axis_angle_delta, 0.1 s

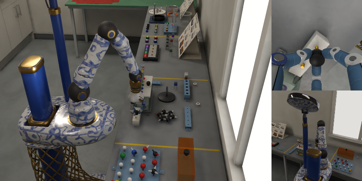R 328 185 89, 0 -2 -100, -99 -12 0, 20, tips 0 -18 145, 15 10 146, -16 9 146. Base. Camera 510 -1214 1173, -11 83 -55, 99 12 -1

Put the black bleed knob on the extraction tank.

position: 0.0 0.0 -1.0; rotation: -0.05 -0.94 0.33 0.2; gripper: 0.6; thumb: 0.0 0.9 -0.5; index: -1.2 -0.7 -0.6; middle: 1.4 -0.7 -0.7
